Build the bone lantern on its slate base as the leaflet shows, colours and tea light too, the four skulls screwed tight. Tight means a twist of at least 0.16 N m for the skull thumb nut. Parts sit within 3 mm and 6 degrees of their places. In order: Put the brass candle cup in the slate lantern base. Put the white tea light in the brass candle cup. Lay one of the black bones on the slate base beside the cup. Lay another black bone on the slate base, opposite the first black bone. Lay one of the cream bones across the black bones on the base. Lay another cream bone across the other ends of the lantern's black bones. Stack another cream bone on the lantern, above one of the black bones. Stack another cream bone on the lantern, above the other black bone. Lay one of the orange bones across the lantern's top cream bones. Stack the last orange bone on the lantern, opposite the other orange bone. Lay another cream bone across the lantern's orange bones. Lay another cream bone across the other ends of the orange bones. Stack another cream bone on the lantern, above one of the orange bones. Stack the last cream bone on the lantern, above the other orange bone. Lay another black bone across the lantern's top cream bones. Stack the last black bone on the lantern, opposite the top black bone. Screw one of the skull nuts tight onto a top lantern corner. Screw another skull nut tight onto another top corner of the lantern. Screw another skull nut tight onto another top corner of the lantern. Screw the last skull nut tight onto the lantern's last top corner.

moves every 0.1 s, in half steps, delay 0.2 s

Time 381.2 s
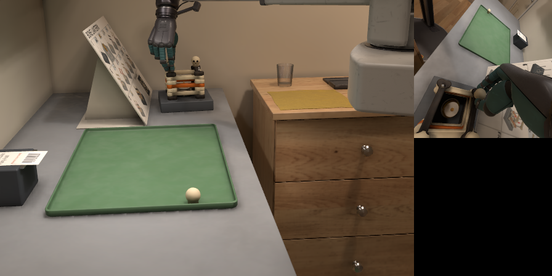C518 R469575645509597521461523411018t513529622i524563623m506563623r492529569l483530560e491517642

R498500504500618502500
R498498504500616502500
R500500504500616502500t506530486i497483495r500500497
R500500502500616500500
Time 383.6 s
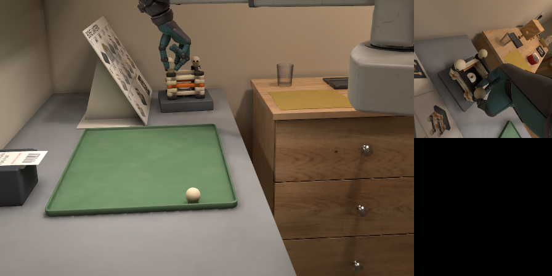C518 R470575644478597492591523534015t510533620i525564623m505561622r492529564l483531557e476517621

hold
Ri495476492m500491496
hold
hold
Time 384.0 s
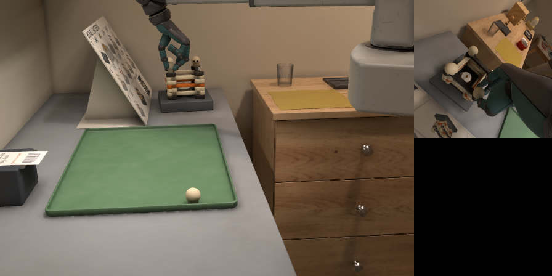C518 R470575644479598495595522522013t510534620i525565623m505558621r492529564l483531557e475518622

R498500508500504502500
R498500506500520502500
R498498506498538500500
R496498506498548500500
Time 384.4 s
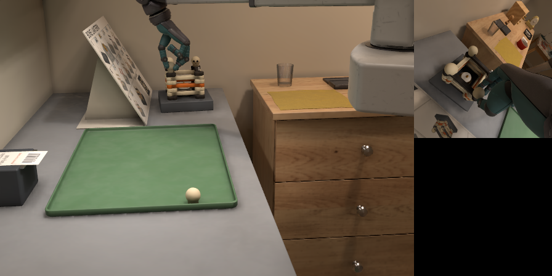C518 R470575644478597497596522514013t510533620i523565623m506558621r492529564l483531557e475517622

R496500508500550500500
R498500508500550500500m500499500
R500498508500546500500i498476492m500502501
R502498510500530502500t518525487i499479493m500498498
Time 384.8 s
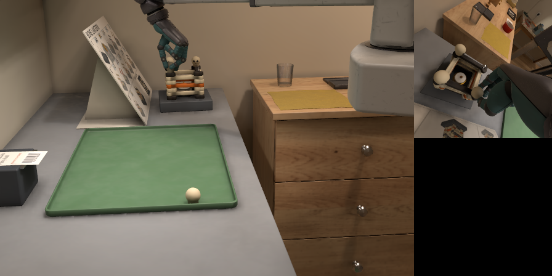C518 R469575643478598505595522479006t511536620i522564623m505551618r492529564l483531557e473517627

Rt508526488i499480494m500493497
hold
R504498512500500500500
Rt509525489i497482494m500497499
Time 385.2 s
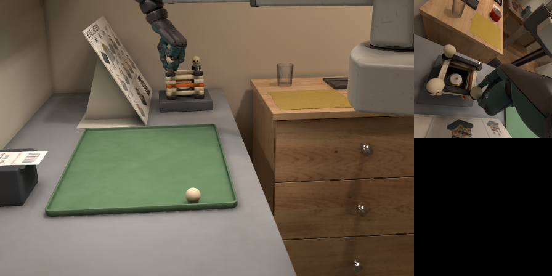C518 R469575643478597506593523471003t509537619i524563623m506548617r492529564l483531557e473517629

Rt508516494i498487497m500504502r499500502l500500502
Rt507498500i499501499m501516504r499501506l500500506
Rt505484502i499508500m501520504r499502512l499501512
R504500510t506482502i500511500m500517503l500501508
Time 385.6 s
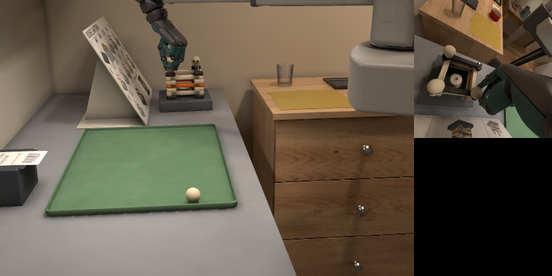C518 R469574643479597506593522470006t508537620i524564623m506553619r492529567l483531558e473517630

Rt508483502i500511500m500513502l500501504
Rt507489500i500505499r500501503l500501502
Rt502498501l500501504
Rt499502500
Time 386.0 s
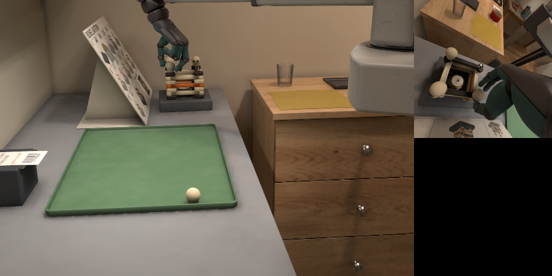C518 R470574645478597507593523471041t517517622i524575623m507573623r491531577l482532567e473517630

Rt498504500
hold
hold
R500500502500492500500t500501500
R500500502500452500500
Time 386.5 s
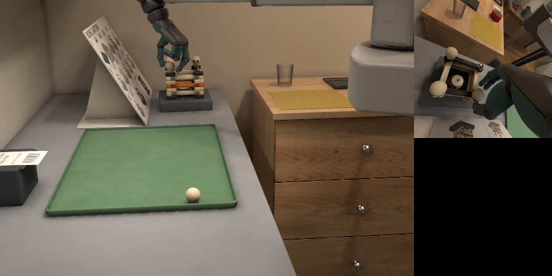C518 R470574645478597507593523471039t515520622i524574623m507574623r492531579l482532570e473517630

R500500504500406500500
R498500504502382500500
R498500504502378500500
R498500504502378500500
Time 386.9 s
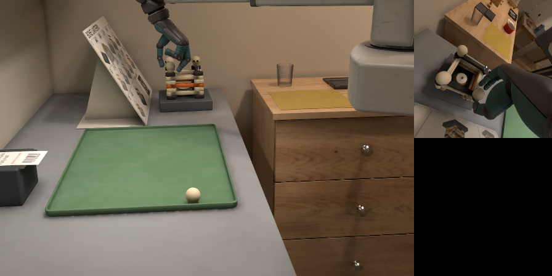C518 R470574645478597496596523514038t515521622i524574623m507574623r492531579l482532570e475517623

R498500504504378502500
R496498502504380502500
R496498502502388502500t500501500m500498500
R498498502502428502500t500505500i500496500m500495500
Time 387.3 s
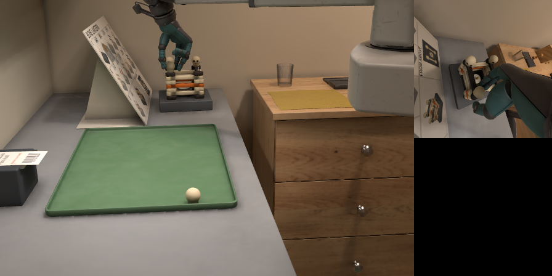C518 R470575645491597479541523588038t515521622i524574623m507574623r492531579l482532570e486517614

R498500502502474502500
Rm500495500
Rt500504500i500497500m500495500
R500500500t500504500i500497500m500495500
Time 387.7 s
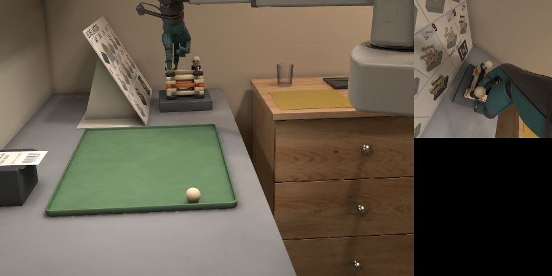C518 R470574645498597477510523597030t515525622i524571623m507569623r492531579l482532570e491517614

Rt500504500i500501500m499500500
Rt500504500i500502500m500501499
Rt500504500
Rt499504500
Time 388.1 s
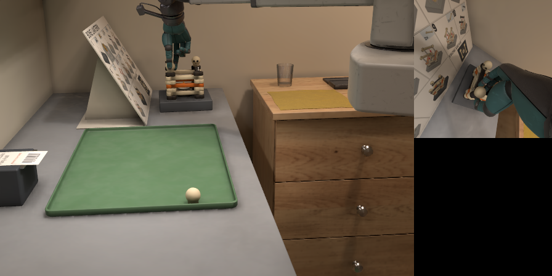C518 R470574645497597478511523597025t516529622i524572623m506568623r492531579l482532570e491517614

Rt499504500
Rt500504500
R500500500500506500500t501505498i499498500m500497499r500500499
R500500500500530500500t501512495i499493499m499493498r500499496l500499497
R500500500500552498500t501513495m499492498l501499496
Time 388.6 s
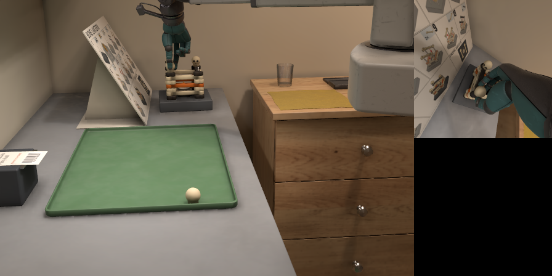C518 R470574645496597478515523596022t515533622i524572623m507569623r492531578l482532570e491517613

R500500500500566498500t502515494i499492499m499492498r500499496
R502500500498566500500t504518492i499491498m500492497r500499496l502500496
R502500502498544500500t506520491i498489498m500491497r500499496l501499496
Rt507522489i498488497m500491496r500499496
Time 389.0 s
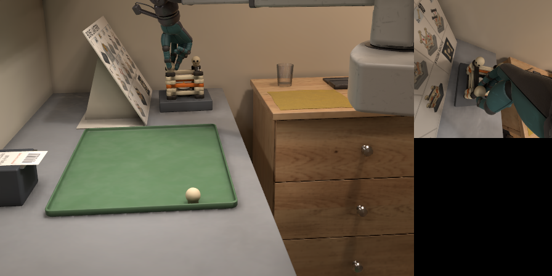C518 R470575645487597481555523581016t512536621i524570623m506564622r492530574l483531564e485517614

Rt508525488i498487497m500491496r500499496l501499496
Rt509526487i498486497m500490496r500499496
R500498504500504500500m500491496r500499496l501500497
R502498502500528500500r500499496l500500498
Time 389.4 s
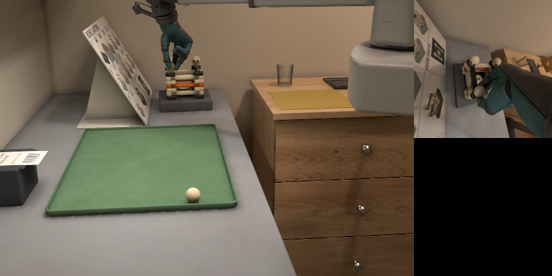C518 R470575645487597482557523579015t512536620i524569623m506563621r492529570l484530560e483517615

R502498502500554500500t510526487r500499496
R502498502498570500500
R500498502498572500500t511525487i497485496r500500497l500501499
R500500504498572498500t512524488m500496499
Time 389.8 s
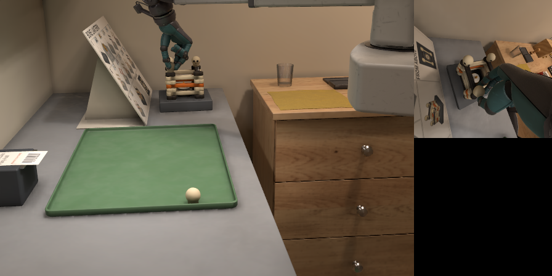C518 R470575644480597488583523551011t510538620i525569623m506559619r492528567l484530558e479517617

R502498504498568498500
R502498506500542500500t514523488i497485496m500501501r500501498
R502498508500516500500t509524488m500494498r500501498
Ri498486497r500501498
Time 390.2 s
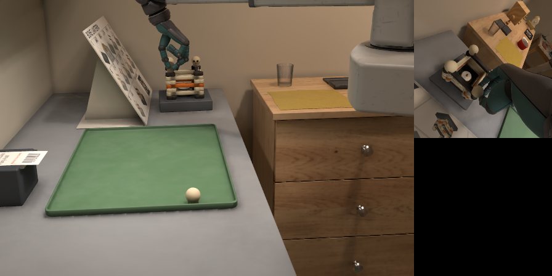C518 R469575644478597497596523516006t509541619i524567622m506557619r492528565l483531557e475517622

Ri498485497m500494498
R502500508500504500500t511523488m499495498
R502500508500522500500i498484496
R502500506498542500500t511524489m499494498
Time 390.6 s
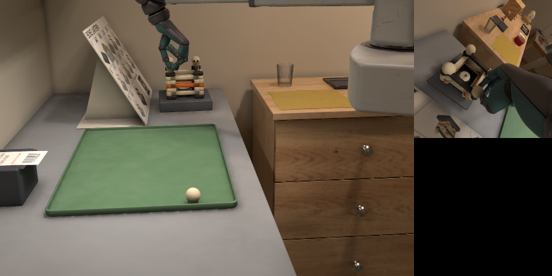C518 R470574644478597497597523512002t507542618i523566623m506554619r492529564l483531556e474517623

R502500506498552500500t512524488
R502500506498556500500i498485496
R500500504500556500500t513524488i498485496m500493497
R500500506500552500500m500492496
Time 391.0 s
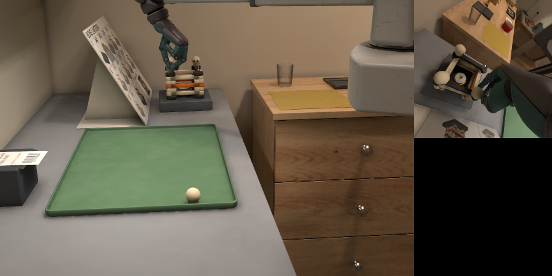C518 R470574644478597506594522475000t505545618i523563622m505555620r492529564l483531556e473517628

R502500506498532500500i498486496
R502500508498512500500i498486496m500490496
Rt513522489m500490495
hold
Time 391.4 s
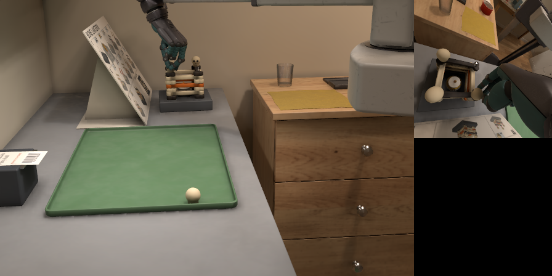C518 R470574644480598509588522458000t505547618i524562622m505557621r492529564l483531556e473517632

R502500508500500502500
Rt511511495i498492498m500496498r499500502l501500503
Rt507491501i499504500m501508501r499501507l500500505
Rt504477503i500510500m501513501r499500509l499501512
Rt505474504i500511501m501514502r499502510l499501508
